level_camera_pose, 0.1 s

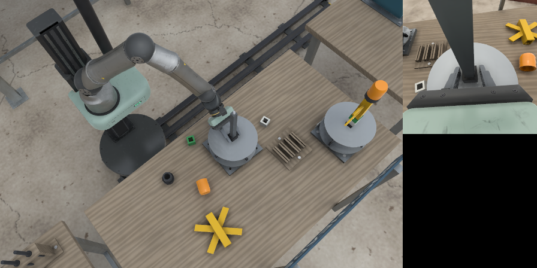R 49 1337 555, 48 63 -61, -79 0 -62, 44. Base. Camera 2178, -6 92 39, 100 7 0
R512834389548563439421500438044 B500500500

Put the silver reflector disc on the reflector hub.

R512834389548563439421500438056
